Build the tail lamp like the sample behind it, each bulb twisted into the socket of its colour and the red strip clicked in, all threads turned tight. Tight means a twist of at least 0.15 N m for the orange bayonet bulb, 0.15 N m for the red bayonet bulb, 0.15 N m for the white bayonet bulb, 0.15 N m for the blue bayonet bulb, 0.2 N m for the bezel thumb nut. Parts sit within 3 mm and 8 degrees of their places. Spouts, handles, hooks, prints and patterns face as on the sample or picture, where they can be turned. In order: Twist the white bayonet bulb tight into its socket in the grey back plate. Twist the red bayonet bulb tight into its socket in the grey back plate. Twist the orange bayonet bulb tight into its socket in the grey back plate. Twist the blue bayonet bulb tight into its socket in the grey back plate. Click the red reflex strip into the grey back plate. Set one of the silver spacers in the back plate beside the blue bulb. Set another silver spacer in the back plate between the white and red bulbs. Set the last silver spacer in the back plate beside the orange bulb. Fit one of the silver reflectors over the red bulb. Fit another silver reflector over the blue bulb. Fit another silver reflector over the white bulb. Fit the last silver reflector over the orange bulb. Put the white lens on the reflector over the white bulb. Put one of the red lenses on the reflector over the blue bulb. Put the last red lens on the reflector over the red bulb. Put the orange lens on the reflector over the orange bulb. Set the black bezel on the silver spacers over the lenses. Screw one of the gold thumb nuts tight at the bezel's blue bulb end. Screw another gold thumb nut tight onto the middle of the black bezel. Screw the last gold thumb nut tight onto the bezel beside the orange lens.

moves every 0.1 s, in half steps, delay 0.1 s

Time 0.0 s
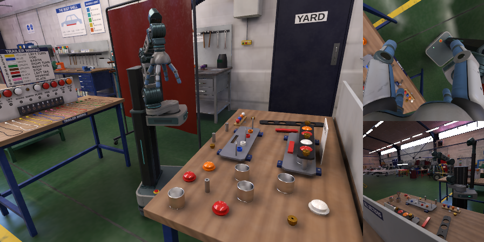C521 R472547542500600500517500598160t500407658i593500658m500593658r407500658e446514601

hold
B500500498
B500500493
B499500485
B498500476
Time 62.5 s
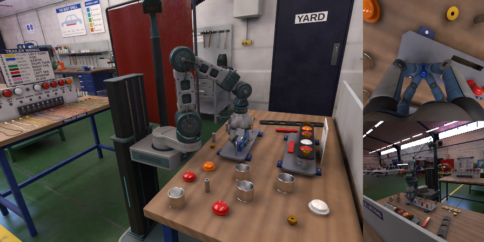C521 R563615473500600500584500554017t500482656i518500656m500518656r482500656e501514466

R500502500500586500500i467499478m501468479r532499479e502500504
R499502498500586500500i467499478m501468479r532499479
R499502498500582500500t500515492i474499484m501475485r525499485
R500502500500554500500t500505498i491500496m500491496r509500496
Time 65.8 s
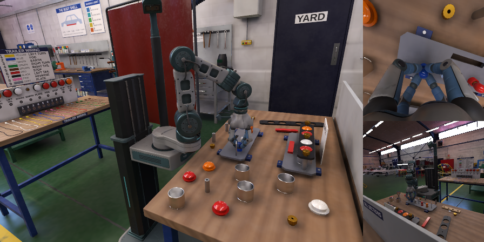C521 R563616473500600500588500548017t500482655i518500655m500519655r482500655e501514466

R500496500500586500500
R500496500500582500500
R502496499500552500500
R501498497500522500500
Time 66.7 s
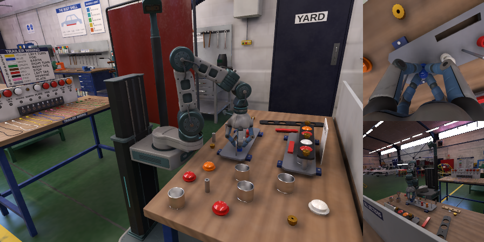C521 R563616473500600500598500481018t500482655i518500655m500519656r481500656e501514468

R499472498t500497500i503500500m500503500r497500500
R500460500t500496500i504500500m500504500r495500500
R500460500t500496500i505500500m500505500
R502476499t500495501i506500501m500505501r495500501
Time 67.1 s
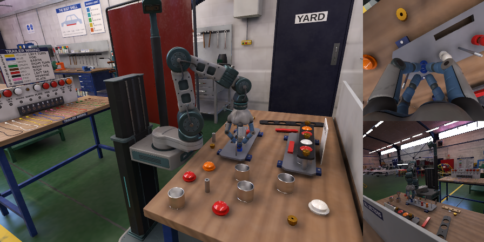C521 R563609473501600500598499480025t500478655i522500656m500522656r478500656e498514468

R500492500t500495502i505500501m500504501r496500501
Rt500496502m500503501r496500501
Rt500497501i503500501
R501496502t500493501i507500501m500507501r493500501
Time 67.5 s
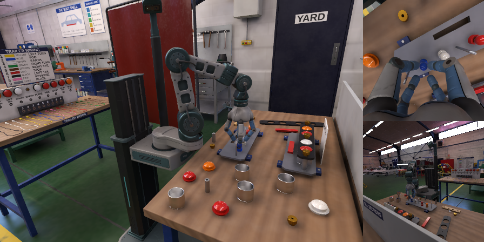C521 R563607473500600500598500480035t500473657i527500657m500527657r473500657e496514468

R506478504t500491500i509500500m500509500r491500500
R517460512i508500500r492500500
R543458531498492501500m500505500
R571470549498484501500
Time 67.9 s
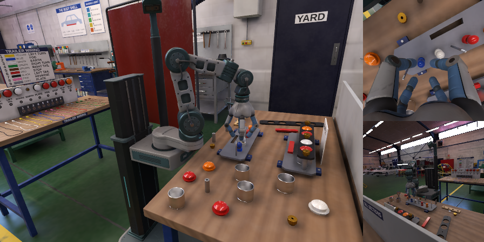C521 R565602475500600500598500480051t500464657i535500657m500535657r465500657e496514468

R588488558500480500500
R590502562500480500500
R590508562500480500500
R591512564500478500500
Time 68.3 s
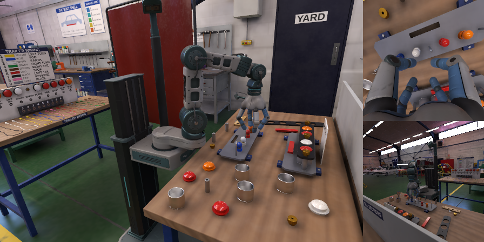C521 R583599487499600500600501494053t500464657i536500657m500536657r464500657e513514474

R590512562501478497500
R590510562501480497500
R590510562501480497500
R590510562499480498500
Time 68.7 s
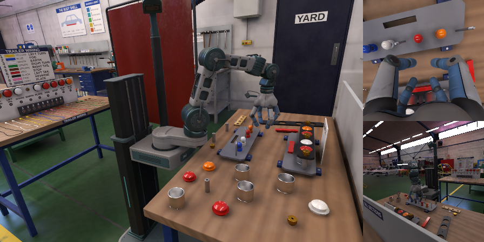C521 R602602500499600500600501510053t500464657i537500657m500536657r464500657e533517483

R590510562501480497500
R590510562501480497500
R592510561499480498500
R592510561499480498500
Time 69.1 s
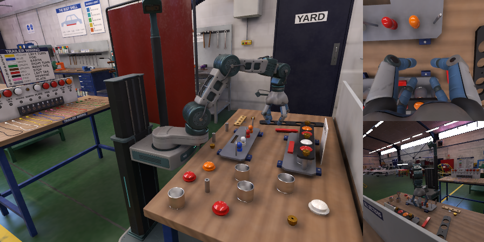C521 R621604514499600500597501524053t500464657i537500657m500536657r464500657e551526494

R587512559501480497500
R577512553501480497500
R557512538501480497500
R538512526499480498500
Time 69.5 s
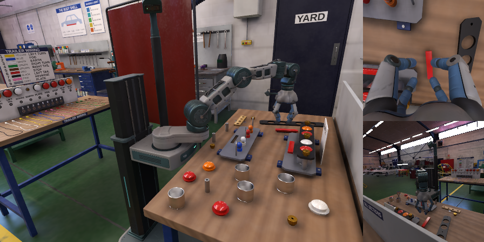C521 R638606526499600500592501538053t500464657i537500657m500536657r464500657e568542506

R520506511
R509502505499496498500
R502500499
R499500498500500500500
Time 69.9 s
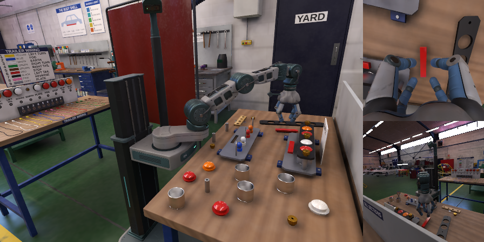C521 R642607528500600500589500545053t500464657i537500657m500536657r464500657e573550511

hold
hold
R498520501e500504487
R498542501e498498486
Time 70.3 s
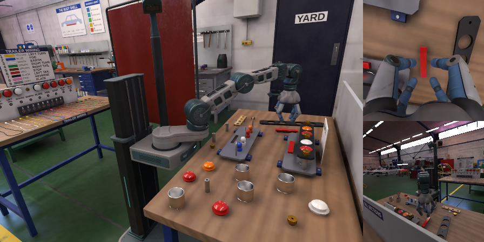C521 R642608528500600500589500545053t500464657i537500657m500536658r464500657e573550511

R501556497
R501556502
R499550503
R499540498
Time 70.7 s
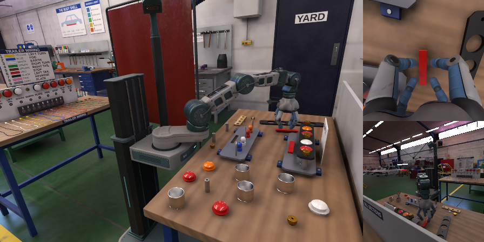C521 R642619528500600500589501545053t500464657i537500657m500536658r464500657e573551510

R500526500
R500516500t500506500i495500500m500494500r505500500
Rt500512500i489500500m500488500r511500500
R499502498t500512500i489500500m500488500r511500500
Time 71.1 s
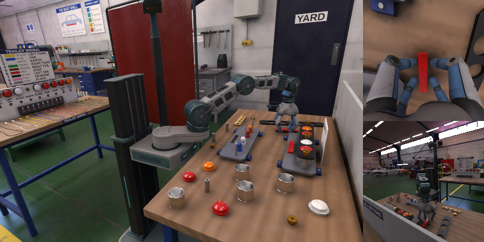C521 R642625528500600500589500545048t500467657i535500657m500534658r466500657e573552509

Rt500505500i489500500m500493500r511500500
R500500500i501500500m500499500r501500500
Rt500507497i490500496m500488495r510500496
Rt500515493i479500489m500477489r520500490
Rt500520490i470500484m500470483r529500484
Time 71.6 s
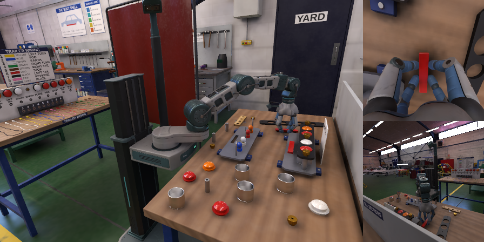C521 R642625528500600500589500545033t500474658i528500658m500526658r473500658e573552509

hold
R497498499r526500485
R487494495i473500485
R471486489500496500500
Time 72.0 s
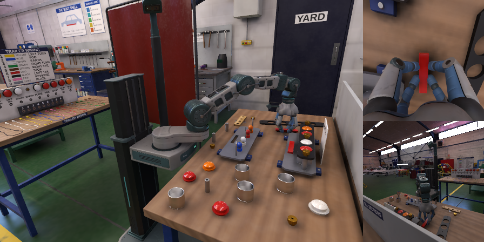C521 R642625528500600500589500545029t500476656i525500657m500524657r475500656e573552509

R448474482500484500500
R428466478500470500500
R415460473500464500500
R410456471500462500500
